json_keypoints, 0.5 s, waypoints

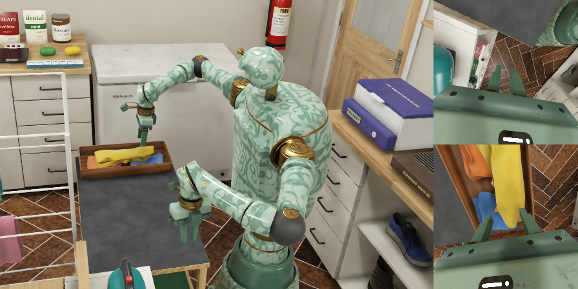R 432 -394 104, 10 0 -99, 1 -100 1, 58. L 402 296 168, -1 0 -100, -99 -17 1, 20. Base. Camera 712 1371 1132, -28 -82 -50, -96 28 8
{"right": {"points": [419.9, -393.4, 223.8, 431.9, -355.0, 104.2, 432.8, -433.0, 104.7]}, "left": {"points": [403.0, 296.2, 288.5, 382.5, 292.5, 168.6, 421.8, 299.3, 168.3]}, "base": [0.0, 0.0, 0.000]}

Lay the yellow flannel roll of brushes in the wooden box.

{"right": {"points": [433.2, -392.7, 221.4, 443.1, -347.8, 100.7, 444.2, -443.5, 103.1]}, "left": {"points": [403.1, 296.3, 288.5, 382.5, 292.5, 168.6, 421.8, 299.4, 168.3]}, "base": [-0.1, 0.0, 0.000]}
